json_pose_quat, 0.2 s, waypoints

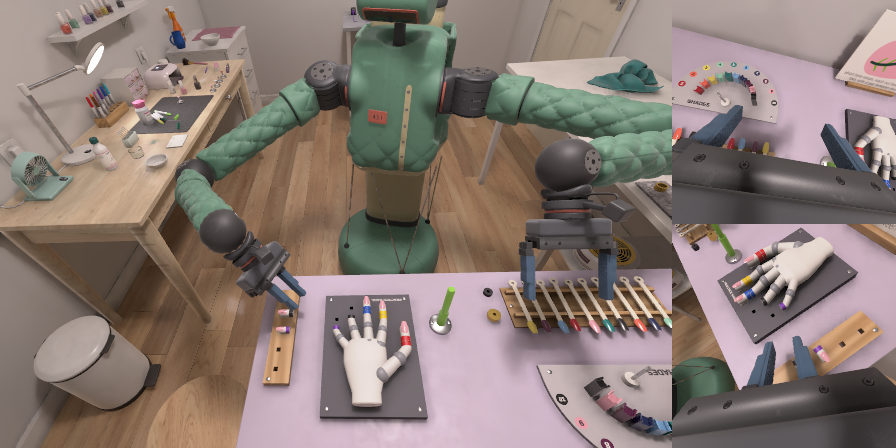R 825 -96 75, 12 66 -74, 99 -16 1, 25. L 774 388 192, 68 16 -72, 24 -97 1, 110. Base. Camera 1156 131 675, -67 -24 -71, -27 96 -7
{"right": {"position": [0.825, -0.096, 0.075], "rotation": [0.228, -0.712, -0.605, -0.276], "gripper": 0.025}, "left": {"position": [0.774, 0.388, 0.192], "rotation": [0.042, -0.920, -0.111, -0.373], "gripper": 0.110}, "base": [0.000, 0.000, 0.000]}

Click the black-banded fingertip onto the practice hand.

{"right": {"position": [0.833, -0.118, 0.073], "rotation": [0.254, -0.658, -0.660, -0.259]}}
